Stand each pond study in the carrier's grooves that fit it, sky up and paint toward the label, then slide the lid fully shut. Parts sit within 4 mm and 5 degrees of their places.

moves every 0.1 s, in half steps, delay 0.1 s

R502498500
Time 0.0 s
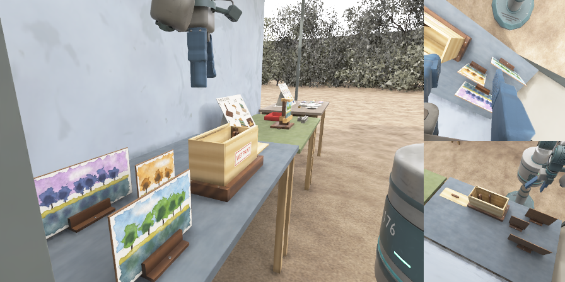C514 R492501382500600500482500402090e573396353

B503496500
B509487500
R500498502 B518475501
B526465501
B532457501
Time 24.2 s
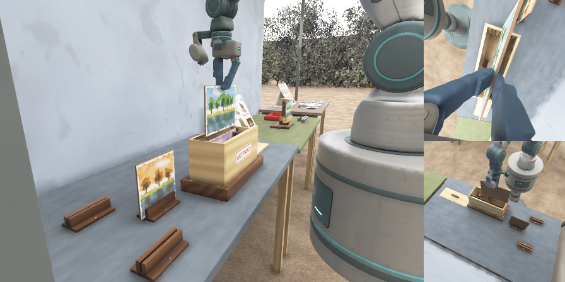C514 R506510458499600499411500546003e566395404

hold
hold
hold
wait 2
R503498496
R502498495
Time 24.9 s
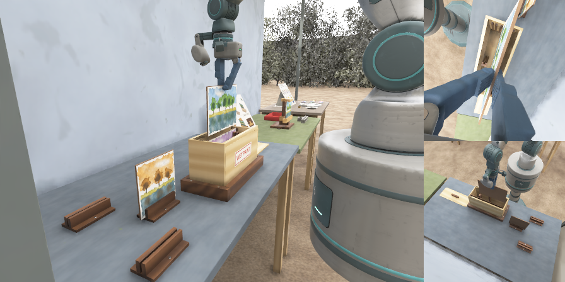C514 R507510461500600500411500546003e565395405

R502496495
hold
hold
hold
R500506496
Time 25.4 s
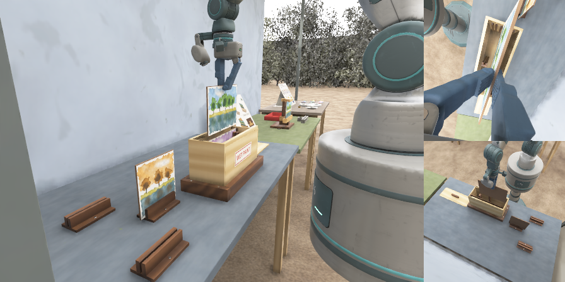C514 R507510461499600500411500546003e565395405

R500514496501500502500
R500520496
R502520495
R502522495
R501522497
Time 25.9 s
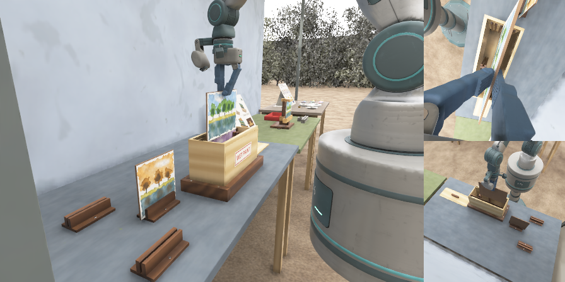C514 R507515460499600500411499546003e564396406

R501522497
R501524497
R503538496
R503554496
R503570496
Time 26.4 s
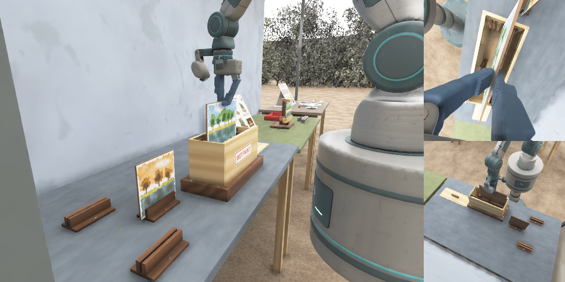C514 R507525460499600500411499546003e560398409

R503582496
R503588496
R503586496
R503572496
R503556496
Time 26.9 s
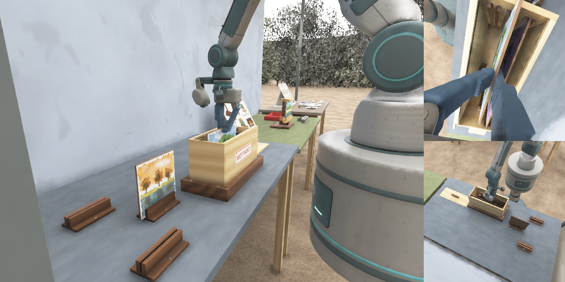C514 R507548460499600500411499546003e550407419

R503536496
R503520496
hold
hold
R504496498
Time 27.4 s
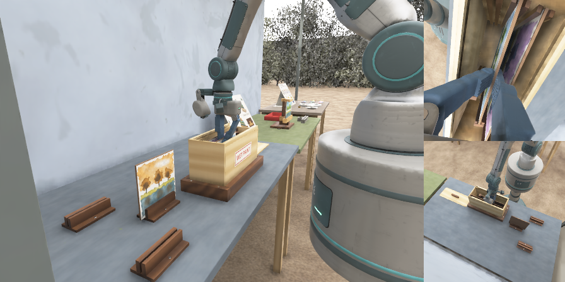C514 R506556460499600501411499546003e546412423

hold
R502498499500500500510
R501498497500500500503
R499498498
hold
hold
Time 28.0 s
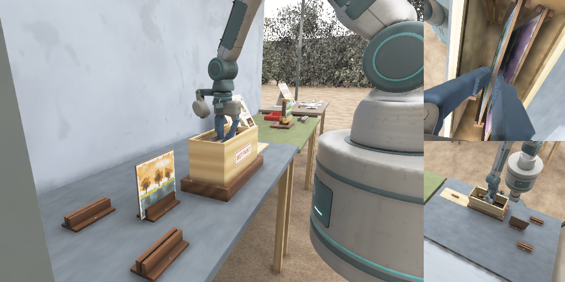C514 R506556460499600500411499546008e546412423

hold
R502478499
R502460499
R501440497
R499430494500496500518
R488436481500472500500
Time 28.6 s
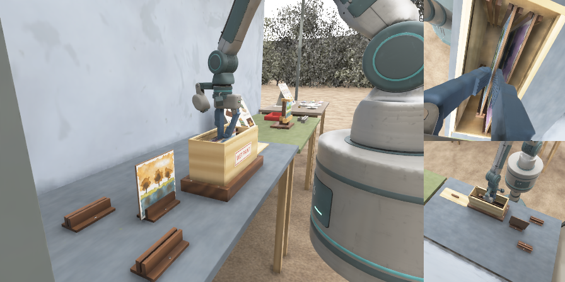C514 R506548460499600500411499546008e549408420

R475452468500446500500
R465476458500432500500
R464492454500428500500
R465500455500426500500
R466498454500426500500
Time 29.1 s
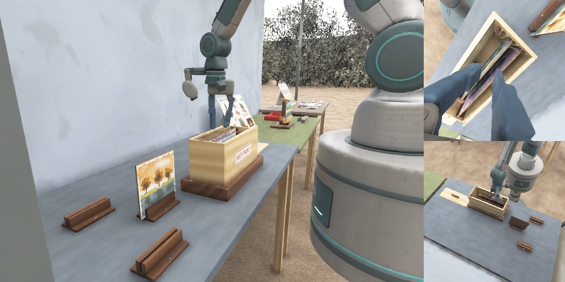C514 R499538452499600500400499500026e550404412

R466498453500426500500
R465498453500426500500
R466500454500426500500
R465500454500426500500
R465498455499426502500
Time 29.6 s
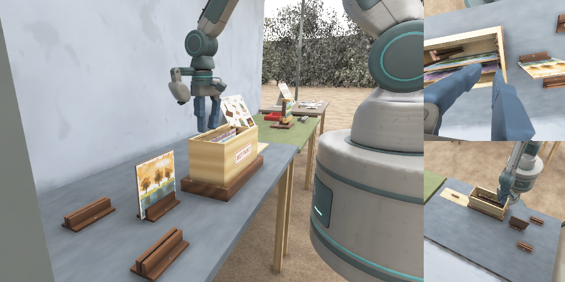C514 R489539440499600501424500436026e545405406

R464498454499426501500
R464498454500426500500
R465500455500426500500
R464500455500426500500
R466500453500426500500
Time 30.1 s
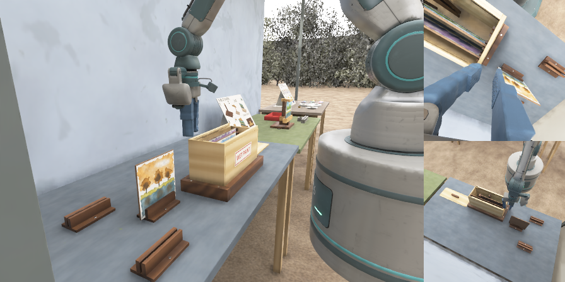C514 R479539428499600500483500401026e540406401

R465498453498424500500
R465498456498426502500
R466500456499426502500
R466500456500426500500
R466498456500430500500
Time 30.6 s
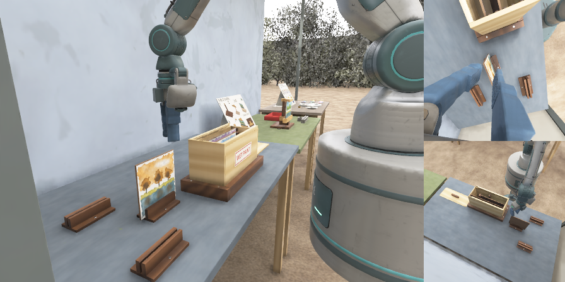C514 R469540416499600500551500414026e534409396

R467498461500436500500
R477500470500450500500
R487498480498466501500
R495498489498482501500
hold
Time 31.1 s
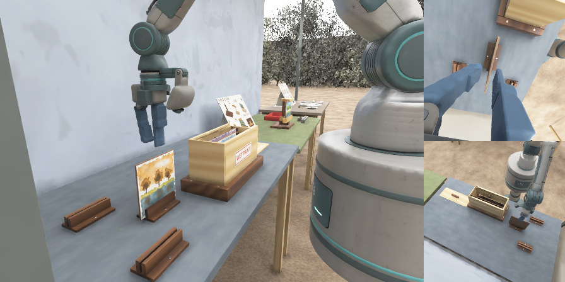C514 R461540407500600500588500452026e530411392

hold
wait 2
R503496501
hold
R503498501
R503498501
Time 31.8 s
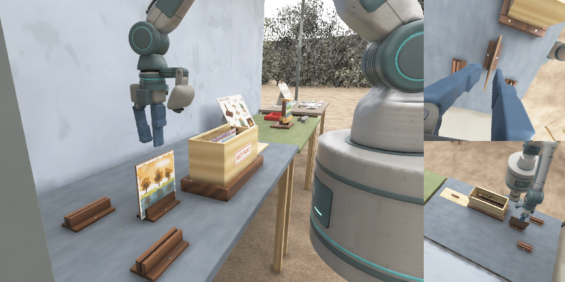C514 R461540407500600500589500454026e530411392

hold
hold
R502512499
R500530500
R500546500503500501500
R501550502
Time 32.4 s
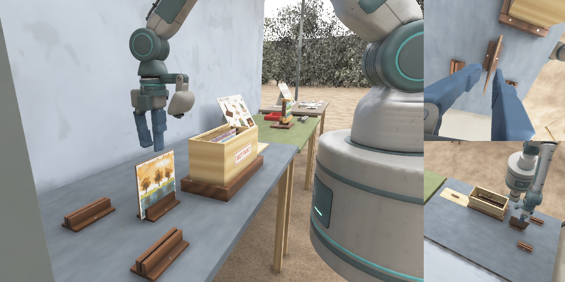C514 R461544407500600500589500454026e528413392

R500542500
R499528503
R498520501
R498514501
R500508500
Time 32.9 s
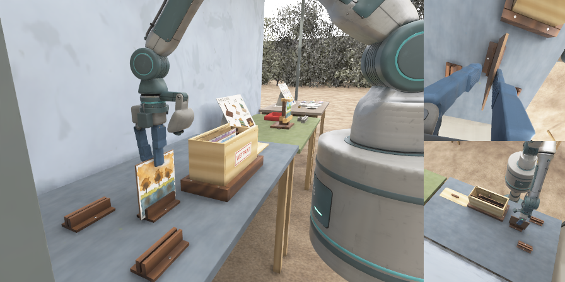C514 R460554408500600501589501454026e523418393

hold
hold
R502496499500500500474
hold
hold
hold
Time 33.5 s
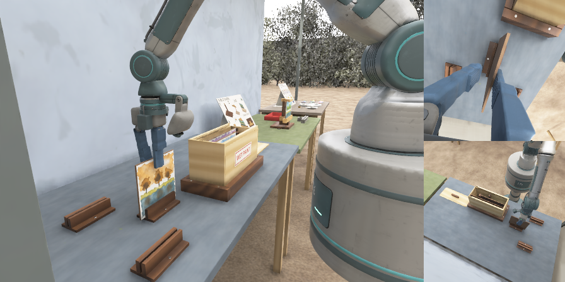C514 R460555408500600501589501454025e522419393

hold
hold
hold
hold
R503480501
R501458502
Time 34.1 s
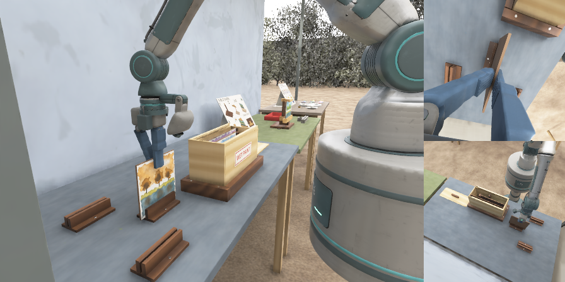C514 R460555408500600501589501454003e522419393

R502434499
R502416499
R503400501
R506392503
R515392510
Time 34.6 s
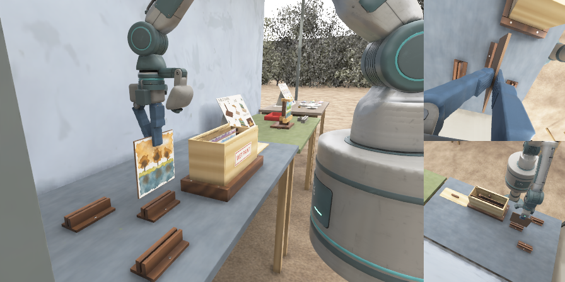C514 R460537408499600501589501454002e531410391

R526398520
R543410534
R560424545
R574446556499500498500
R581466564
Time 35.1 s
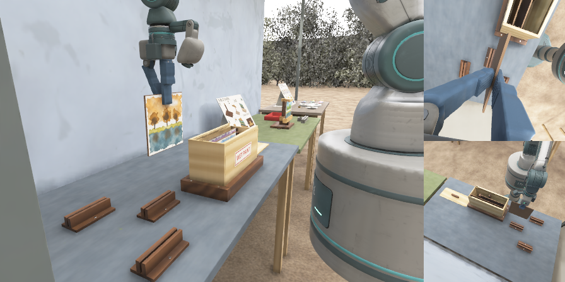C514 R469512415499600500589501454002e548399391

R585486568
R587498567
R589504566501500497500
R589506566
R586506565
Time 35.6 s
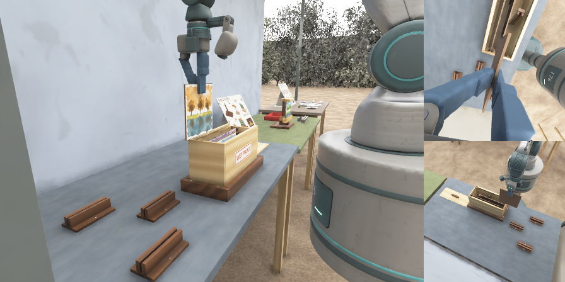C514 R492508433500600500589500454003e563394394

R580506562501500497500
R564504548
R544504531
R523502513
R508500503
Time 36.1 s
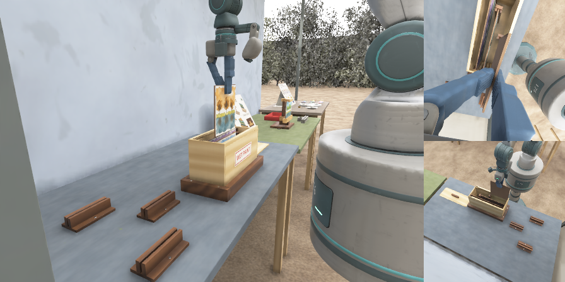C514 R510510448501600499589499454003e570392397

hold
hold
hold
R501496497
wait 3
R503506496
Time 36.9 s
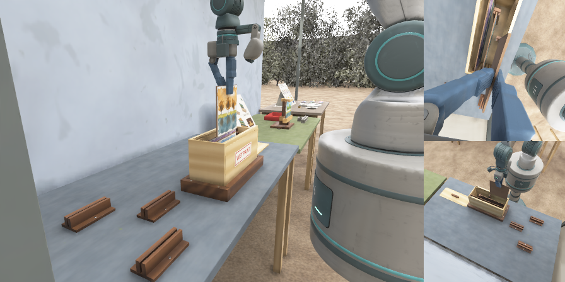C514 R510510448501600500589499454003e570392398

R501512497501502502500
R501518497
R501518497
R502520495
R502520495
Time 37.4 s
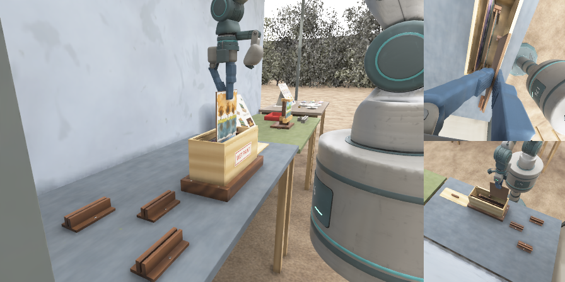C514 R510514448500600500588500453003e568393399

R502520495
R501520497
R501524497
R503530496
R503546496
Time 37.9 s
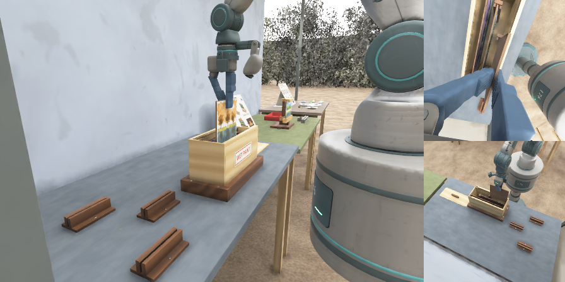C514 R510521448500600500588500453003e565394401

R503564496
R504576498
R504580498
R503580496
R503574496
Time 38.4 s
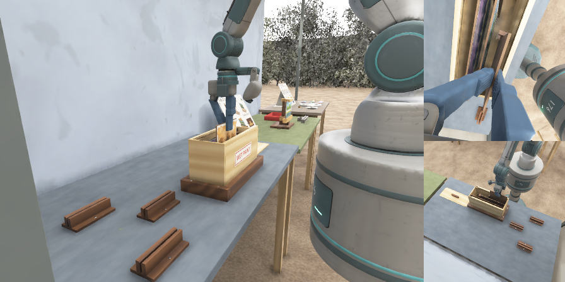C514 R510541448500600500588500453003e556400409

R503560496
R503544496
R503528496
R503516496
R504506498
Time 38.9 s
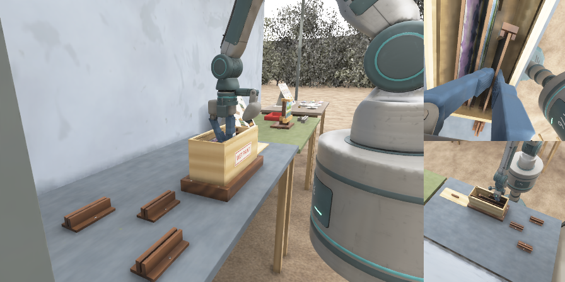C514 R510555448500600500588500453002e547408417

hold
hold
R504496495500500500510
R506496494500500500503
hold
hold
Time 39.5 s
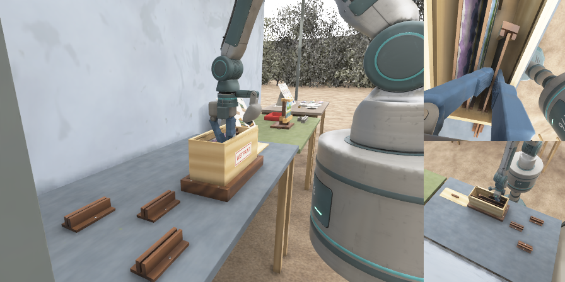C514 R510556447500600500589500454008e546408417

hold
hold
hold
R502478499
R502458499
R502436499
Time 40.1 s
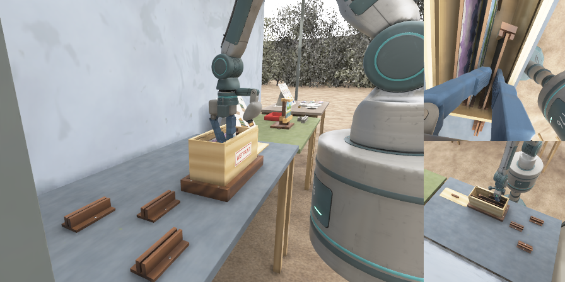C514 R510553448500600500588500453008e547408416

R505426504500500500530
R514436535
R525456568
R533478591
R535492597
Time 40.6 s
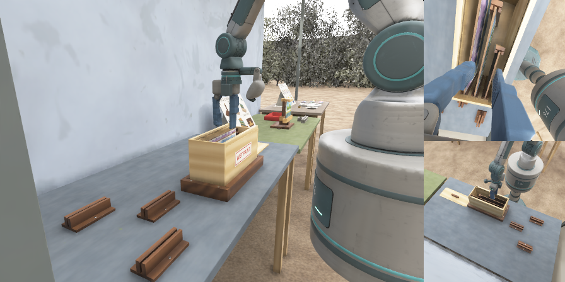C514 R514538458500600500589500453038e557401413

R536498598
R539500599
R539500599
R539498599503500501500
R537498600
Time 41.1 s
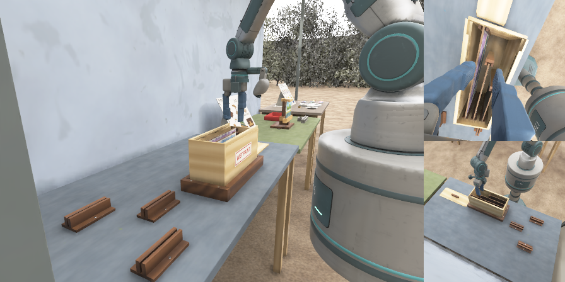C514 R524538485500600499589500454038e561407427

R537498600
R537500600
R538504598
R537514596
R536526594
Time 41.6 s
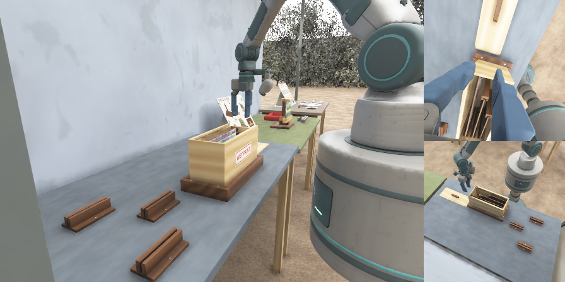C514 R534539513500600499589500454038e565416442

R534540590
R531552585
R529562577
R529568573
R527570569503500501500
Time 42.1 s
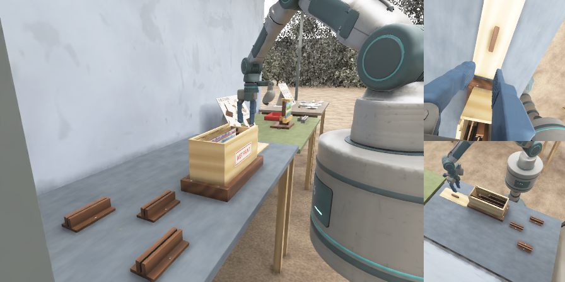C514 R543552536500600499589500454038e567434459

R525566564
R517552550
R512534532
R506514515
hold
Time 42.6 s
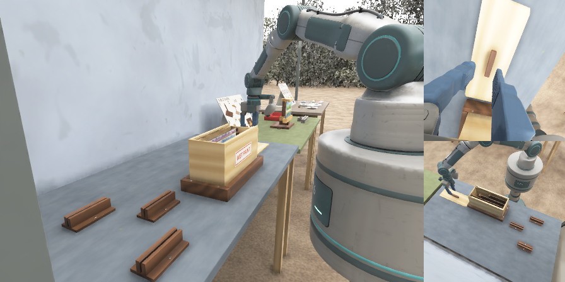C514 R548567550500600499589500454038e569455470

hold
R501498497
R501500497
R501510497
R502524495
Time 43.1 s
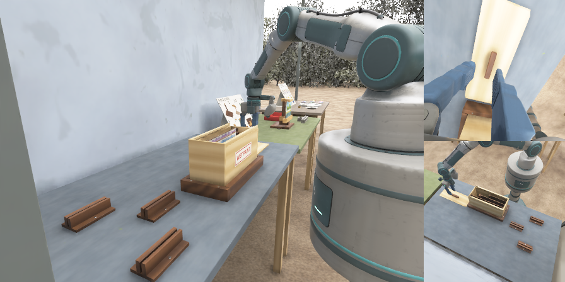C514 R548567551500600500589500454038e569456470

R501542493
R501554493
R500552496
R500542496
R500532496
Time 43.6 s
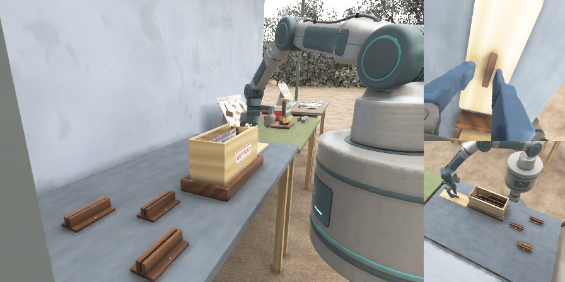C514 R547580550500600500589500454038e569463472

R499526498
R497520499
R497512499
R499504498
hold
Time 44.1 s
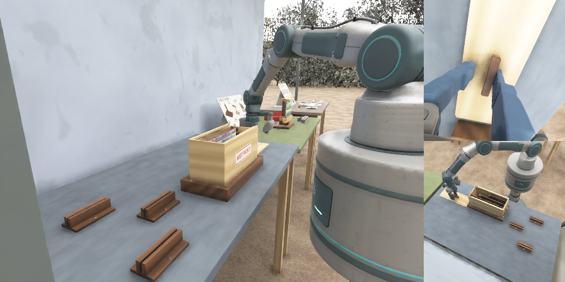C514 R547586550500600500589500454038e568469473

R502498499501500502462
hold
hold
R501498497
hold
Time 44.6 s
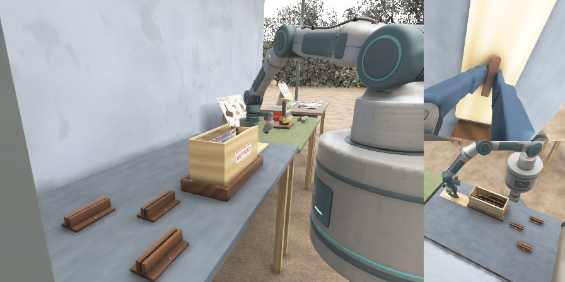C514 R547586550499600500589501454015e568469473

hold
hold
hold
R501482497
R503462496
R505434497
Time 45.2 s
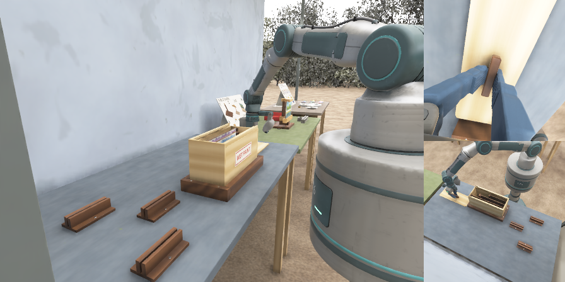C514 R546584550499600501589501454015e568468473

R509416495
R518404491499500498500
R526400489
R529400487
R527406483
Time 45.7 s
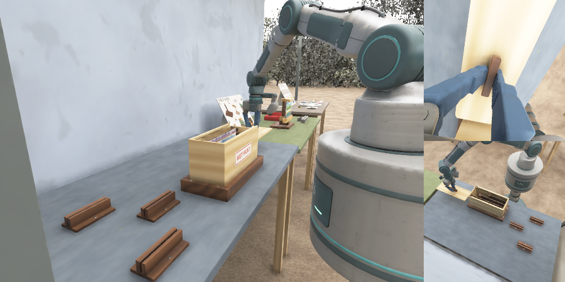C514 R551562549500600501589501454015e571451469

R515422476
R502442470
R492462468499500498500
R490474472
R495486482
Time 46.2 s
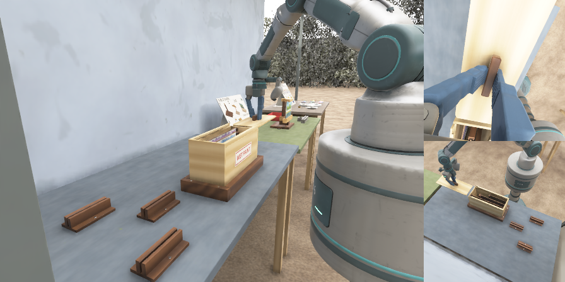C514 R552546542500600501589500454015e573436461

hold
R501496497
hold
hold
hold
hold
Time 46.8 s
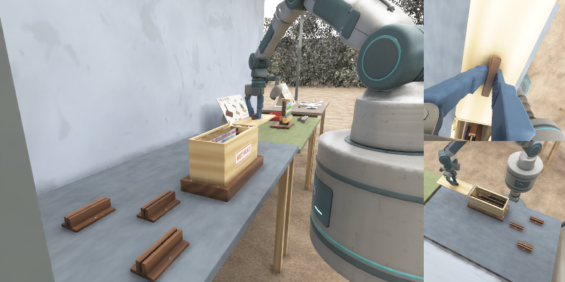C514 R551545541501600500589500454015e572434460

R501494497
hold
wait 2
R501498488
R498498479
R493498474
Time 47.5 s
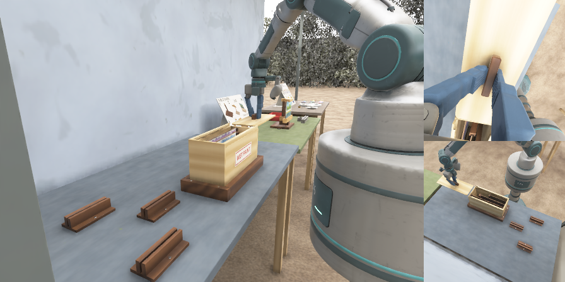C514 R551545540500600500589500454015e572434460

R490496473
R491496475498500501500
R491496475
R491498475
R489498474
